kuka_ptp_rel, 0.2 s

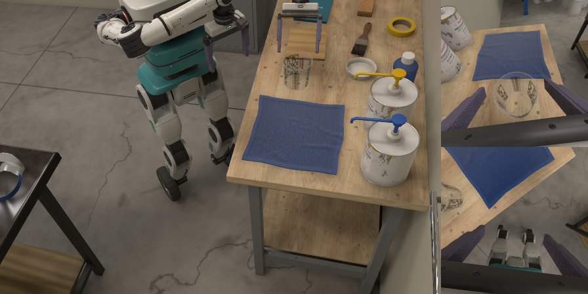R joints 112 3 -82 87 -68 99 -92, 368 57 1126, 0 0 -100, 0 -100 0, 128. L joints 59 113 -62 130 122 -39 -32, 399 334 1055, 56 -46 -68, -63 -78 1, 128. Torso joints 385. Camera 1456 -513 2144, -58 26 -77, 51 85 -10

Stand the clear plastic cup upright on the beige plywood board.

R: PTP_REL {A1 -0.01, A2 -0.08, A3 -0.03, A4 -0.13, A5 -0.01, A6 0.02, A7 -0.05}
L: PTP_REL {A1 0.64, A2 -0.15, A3 -1.66, A4 -0.31, A5 1.26, A6 0.75, A7 -2.58}
